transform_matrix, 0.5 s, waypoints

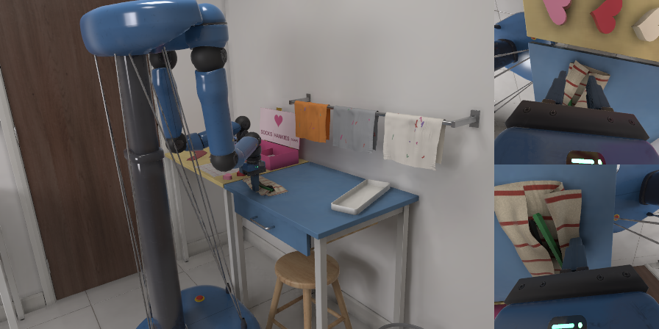R 365 20 805, 1 1 -100, -100 -1 -1, 0. L 405 162 853, 0 0 -100, 100 0 0, 40. Base. Camera -519 -1444 1431, 48 83 -29, 85 -52 -7
right matrix: 0.008 -1.000 0.008 0.365 -1.000 -0.008 0.011 0.020 -0.011 -0.008 -1.000 0.805; gripper: 0.000
left matrix: 0.004 1.000 0.003 0.405 1.000 -0.004 -0.001 0.162 -0.001 0.003 -1.000 0.853; gripper: 0.040
base: 0.000 0.000 0.000

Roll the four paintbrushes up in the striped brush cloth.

right matrix: 0.008 -1.000 0.000 0.345 -1.000 -0.008 0.007 0.020 -0.007 0.000 -1.000 0.802; gripper: 0.002
left matrix: 0.004 1.000 0.004 0.405 1.000 -0.004 -0.002 0.162 -0.002 0.004 -1.000 0.853
